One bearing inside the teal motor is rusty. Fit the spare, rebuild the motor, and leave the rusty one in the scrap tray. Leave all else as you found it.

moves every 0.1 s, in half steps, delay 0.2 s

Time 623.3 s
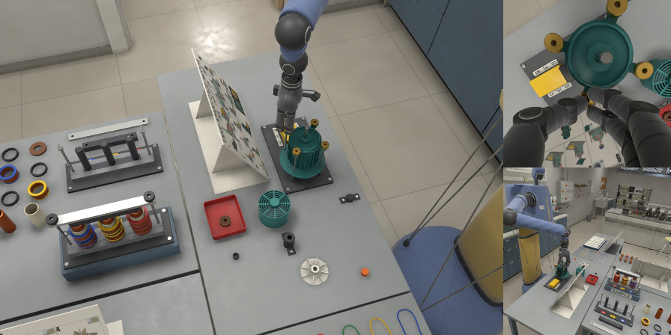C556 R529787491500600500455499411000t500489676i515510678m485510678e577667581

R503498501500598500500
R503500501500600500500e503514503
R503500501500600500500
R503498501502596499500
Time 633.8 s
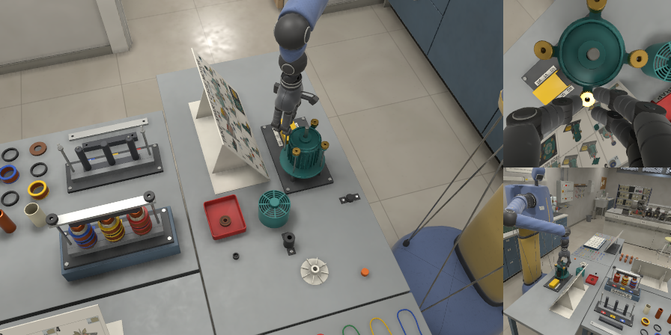C556 R528787492500600500470500405012t500482677i515517678m485517678e577666581

R504500498500398500500e497490497
R502498499500398500500
R502496499500400500500
R504496498500400500500e497490499
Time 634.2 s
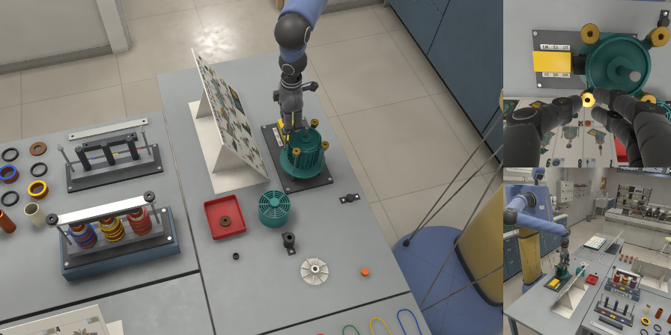C556 R529787492500600500542500409012t500482677i515517678m485517678e576663580

R503496497500398500500
R501496497500400500500
R502498499500400500500e499488498
R502496499498400501500
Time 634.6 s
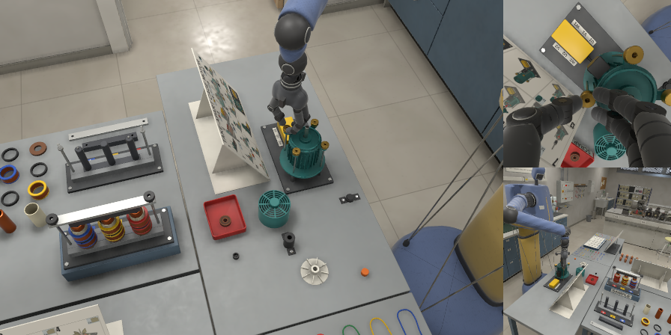C556 R529787491500600500592500461012t500482677i515517678m485517678e575661580

R504496498500398500500
R504492498500400500500e496484495
R504498498500400500500e496484495
R502498499500398500500
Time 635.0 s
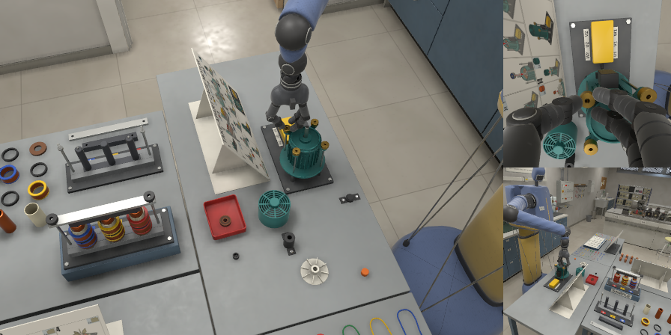C556 R528787491500600500595500532012t500482677i515517678m485517678e575658579

R504500498500398500500
R501494497498400501500e498484494
R504498498498398501500
R504498498500400500500
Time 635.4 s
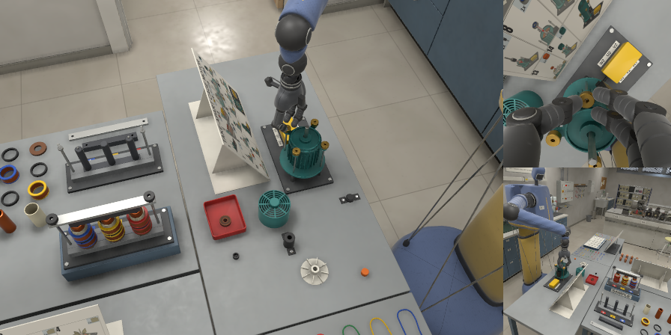C556 R529787491500600500549500587012t500482677i515517678m485517678e574655578

R504500498500400500500
R501498497500400500500e494486491
R502498499500410500500
R504496498500446500500
